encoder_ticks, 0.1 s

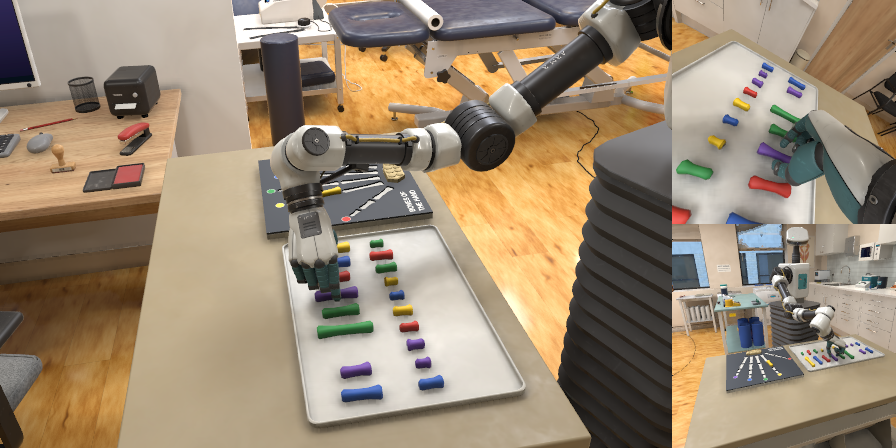R joints 51 14 55 48 -98 -62, 585 -245 826, -15 7 -99, 43 90 0, 11, tips 15 28 124, 15 65 125, 6 43 74, -10 40 66, -21 39 59. Torso joints 320. Base. Camera 957 502 1458, -39 -76 -52, -87 48 -6
2624,2205,2676,2591,937,1338,11,15,28,124,15,65,125,6,43,74,-10,40,66,-21,39,59,320,0,0,2048

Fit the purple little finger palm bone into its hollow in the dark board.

2625,2204,2669,2589,942,1334,11,15,28,124,15,65,125,6,43,74,-10,40,65,-21,39,59,320,0,0,2048
